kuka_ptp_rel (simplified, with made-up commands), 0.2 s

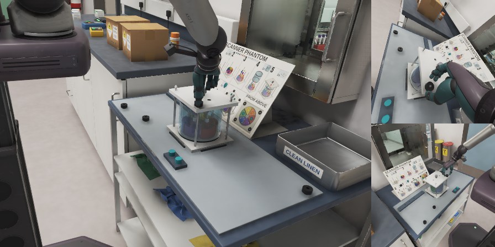R joints 65 67 52 110 -19 23 -80, 463 -38 971, 2 5 -100, 46 89 5, 36, tips 15 21 124, 23 72 125, 6 72 125, -10 40 66, -21 39 60. Torso joints 854. Base. Camera 48 -814 1317, 39 81 -44, 91 -41 6

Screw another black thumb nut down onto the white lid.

PTP_REL {A1 -0.18, A2 -3.49, A3 2.76, A4 2.33, A5 1.00, A6 1.69, A7 1.14}
GRIP(36.6)
